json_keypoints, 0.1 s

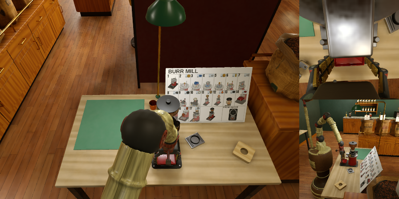R 87 -434 45, 3 -6 -100, -84 -54 1, 102. Base. Camera -104 21 1084, 36 -56 -75, -85 -53 -1
{"arm": {"points": [84.1, -426.5, 164.7, 139.1, -400.7, 44.5, 35.7, -466.3, 45.5]}, "base": [0.0, 0.0, 0.000]}

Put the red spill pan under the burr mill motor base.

{"arm": {"points": [83.6, -428.0, 164.2, 133.9, -405.5, 44.0, 40.2, -464.8, 44.9]}, "base": [-0.1, 0.0, 0.000]}
